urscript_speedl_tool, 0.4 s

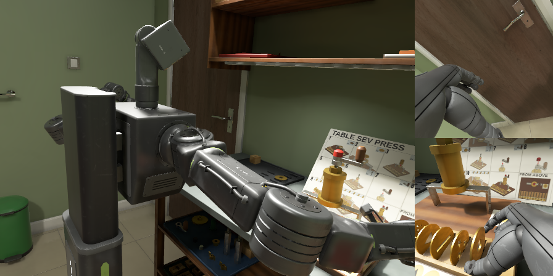R 379 397 609, -46 71 53, 76 0 66, 33, tips 13 8 105, 13 69 105, 6 38 53, -8 36 47, -18 35 43. L -338 251 1401, 16 94 30, -44 34 -83, 81, tips 13 10 103, 18 -89 104, 3 -90 105, -11 -90 102, -24 -88 86. Base. Camera 1304, 1 24 97, 100 -6 0

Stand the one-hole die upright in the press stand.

speedl(in_tool([-0.014, -0.001, 0.015, 0.00, 0.00, 0.00]), a=5) # right
rq_move(200) # right
set_thumb([0.000, 0.000, 0.000]) # right
set_index([0.000, 0.000, 0.000]) # right
set_middle([0.000, 0.000, 0.000]) # right
set_ring([0.000, 0.000, 0.000]) # right
set_little([0.000, 0.000, 0.000]) # right
speedl(in_tool([0.000, 0.000, 0.000, 0.00, 0.00, 0.00]), a=5) # left
rq_move(0) # left
set_thumb([0.000, 0.000, 0.000]) # left
set_index([0.000, 0.000, 0.000]) # left
set_middle([0.000, 0.000, 0.000]) # left
set_ring([0.000, 0.000, 0.000]) # left
set_little([0.000, 0.000, 0.000]) # left
set_base([0.000, 0.000, 0.000])
